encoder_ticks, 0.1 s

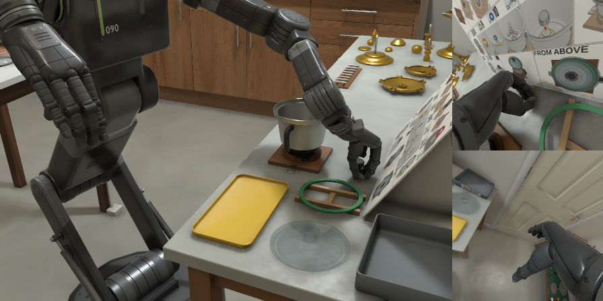R joints 51 76 -25 117 -107 86 -148, 424 -379 320, 0 0 -100, 100 0 0, 96, tips 15 -12 123, 21 106 124, 4 106 125, -13 107 122, -28 104 102. L joints 64 25 -82 68 33 -89 110, 576 235 16, 0 0 -100, -47 -88 0, 7, tips 15 -36 125, 24 -58 125, 6 -57 125, -10 -40 60, -21 -40 54. Torso joints 338. Base. Camera 991 -700 584, -59 67 -46, 76 65 -3
2629,2912,1762,3383,827,3032,369,96,15,-12,123,21,106,124,4,106,125,-13,107,122,-28,104,102,2776,2327,1114,2819,2428,1031,3297,7,15,-36,125,24,-58,125,6,-57,125,-10,-40,60,-21,-40,54,338,0,0,2048

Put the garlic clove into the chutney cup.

2628,2913,1763,3383,827,3031,369,96,15,-12,123,21,106,124,4,106,125,-13,107,122,-28,104,102,2794,2347,1126,2865,2434,999,3290,0,16,-47,121,23,-53,123,6,-53,123,-10,-41,57,-21,-41,53,338,0,0,2048
